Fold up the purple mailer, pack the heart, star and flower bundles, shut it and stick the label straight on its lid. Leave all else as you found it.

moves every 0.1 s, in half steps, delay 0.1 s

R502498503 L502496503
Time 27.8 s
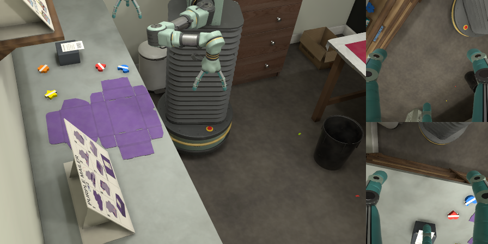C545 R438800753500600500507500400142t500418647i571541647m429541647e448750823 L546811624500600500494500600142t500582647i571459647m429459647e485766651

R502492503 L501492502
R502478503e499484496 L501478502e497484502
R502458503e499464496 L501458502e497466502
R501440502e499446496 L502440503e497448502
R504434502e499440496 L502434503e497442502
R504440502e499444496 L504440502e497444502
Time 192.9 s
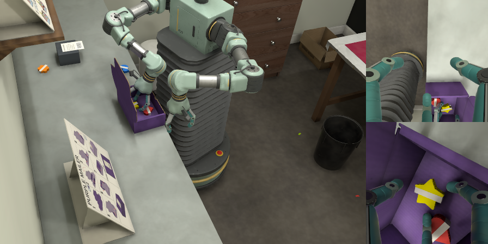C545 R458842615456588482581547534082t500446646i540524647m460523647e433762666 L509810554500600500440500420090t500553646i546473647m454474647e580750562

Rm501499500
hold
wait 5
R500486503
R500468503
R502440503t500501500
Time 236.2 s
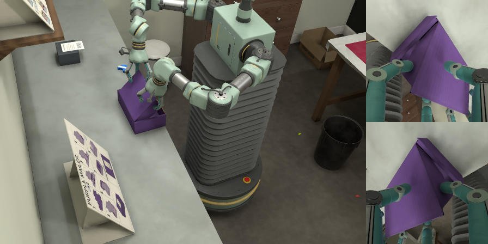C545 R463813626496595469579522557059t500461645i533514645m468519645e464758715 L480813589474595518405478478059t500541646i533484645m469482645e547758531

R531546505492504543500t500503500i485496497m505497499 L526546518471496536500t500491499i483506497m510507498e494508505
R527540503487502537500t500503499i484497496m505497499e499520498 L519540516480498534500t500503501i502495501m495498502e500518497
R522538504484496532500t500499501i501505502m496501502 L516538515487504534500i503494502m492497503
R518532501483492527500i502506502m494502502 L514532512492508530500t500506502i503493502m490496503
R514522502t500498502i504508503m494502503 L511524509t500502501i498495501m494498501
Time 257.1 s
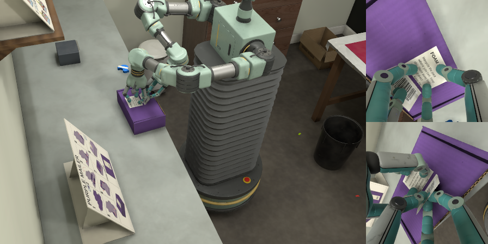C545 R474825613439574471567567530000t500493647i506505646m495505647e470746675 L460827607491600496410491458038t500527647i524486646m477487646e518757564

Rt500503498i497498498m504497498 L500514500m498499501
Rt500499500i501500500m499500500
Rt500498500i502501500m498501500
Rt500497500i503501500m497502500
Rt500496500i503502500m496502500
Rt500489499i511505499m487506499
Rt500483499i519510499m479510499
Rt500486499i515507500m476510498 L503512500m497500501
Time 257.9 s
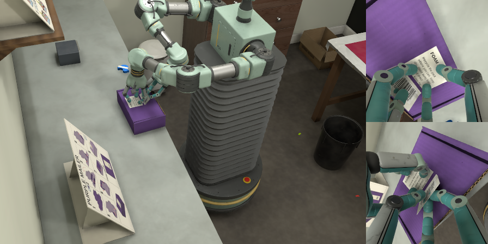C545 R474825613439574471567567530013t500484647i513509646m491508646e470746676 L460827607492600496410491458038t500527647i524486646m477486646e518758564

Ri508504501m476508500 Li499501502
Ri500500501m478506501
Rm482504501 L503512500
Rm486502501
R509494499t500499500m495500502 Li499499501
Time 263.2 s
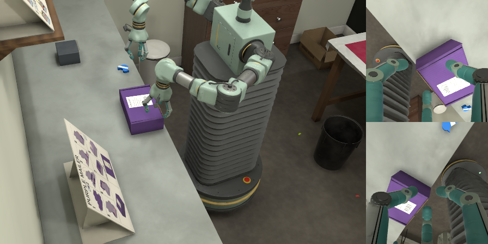C545 R460802656496598482595509531038t500473646i523514647m476514647e473737736 L489807569487599508406490468074t500545647i539478647m461477647e556747527

L524480445
L511490477502500499500
hold
hold
hold
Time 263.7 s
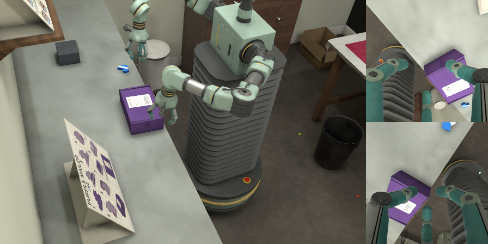C545 R460802656496598483595509531038t500473646i523514647m476514647e473737736 L493803557487598511406491468074t500545647i539478647m461477647e566747523

hold
hold
hold
hold
hold
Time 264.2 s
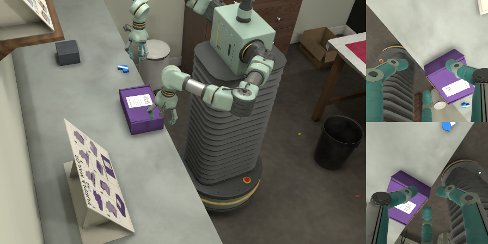C545 R460802656496598483594509531038t500473646i523514647m476514647e473737736 L494803557487598511406491467074t500545647i539478647m461477647e566747523

hold
hold
hold
hold
hold
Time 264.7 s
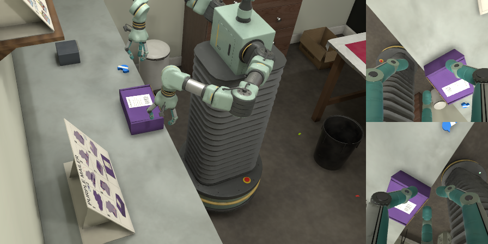C545 R460802656496598483595509531038t500473646i523514647m476514647e473737736 L493803557487599511406491467074t500545647i539478647m461477647e566747523

done
